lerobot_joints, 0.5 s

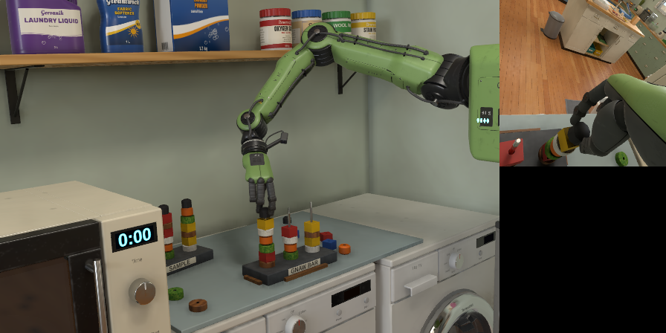R joints -46 124 91 40 72, 464 -373 183, 0 0 -100, 43 90 0, 4, tips 1 32 124, 28 58 125, 7 44 70, -10 41 62. Torso joints 773. Base. Camera 1114 745 508, -47 -86 -17, -87 49 -5
{"j1.pos": -46.4, "j2.pos": 123.5, "j3.pos": 90.8, "j4.pos": 39.9, "j5.pos": 72.1, "grip.pos": 4, "thumb_x.pos": 1.4, "thumb_y.pos": 31.7, "thumb_z.pos": 124.0, "index_x.pos": 28.1, "index_y.pos": 57.5, "index_z.pos": 125.0, "middle_x.pos": 6.5, "middle_y.pos": 43.8, "middle_z.pos": 70.1, "ring_x.pos": -10.3, "ring_y.pos": 41.3, "ring_z.pos": 62.4, "t1.pos": 772.8, "forward.pos": 0.0, "left.pos": 0.0, "turn_left.pos": 0.0}

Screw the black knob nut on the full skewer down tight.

{"j1.pos": -46.3, "j2.pos": 123.5, "j3.pos": 90.9, "j4.pos": 39.9, "j5.pos": 72.1, "grip.pos": 0, "thumb_x.pos": 17.0, "thumb_y.pos": 38.9, "thumb_z.pos": 121.3, "index_x.pos": 18.1, "index_y.pos": 51.4, "index_z.pos": 121.5, "middle_x.pos": 6.5, "middle_y.pos": 43.7, "middle_z.pos": 70.2, "ring_x.pos": -10.3, "ring_y.pos": 41.3, "ring_z.pos": 62.5, "t1.pos": 772.9, "forward.pos": 0.0, "left.pos": 0.0, "turn_left.pos": 0.0}
